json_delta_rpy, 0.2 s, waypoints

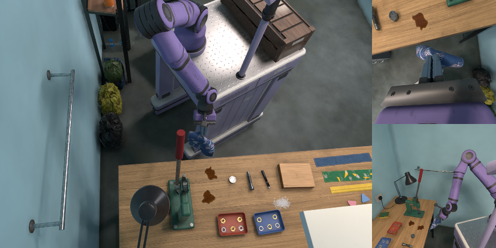R 447 399 940, 29 50 -82, 87 -49 0, 2. Camera 914 768 2144, -31 -33 -89, -84 53 10

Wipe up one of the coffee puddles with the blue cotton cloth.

{"arm": {"position": {"x": -16.1, "y": 17.3, "z": -43.0}, "grip": 0.06}}
